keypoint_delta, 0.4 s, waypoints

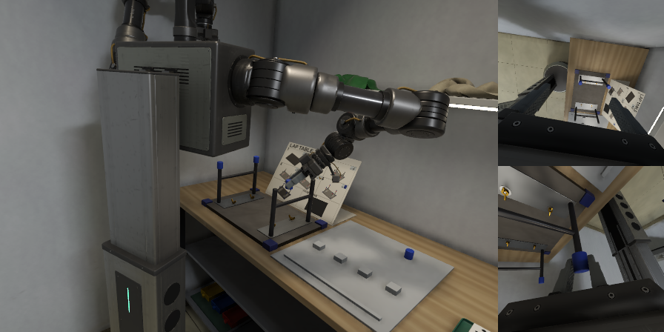R 161 339 957, -71 70 6, -9 0 -100, 26. L -201 -71 1339, 0 100 0, 83 0 55, 110. Base. Camera 573, 2 29 96, 100 -6 0

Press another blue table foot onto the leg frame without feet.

R456495530495501432510501484 L500500500 B500500500
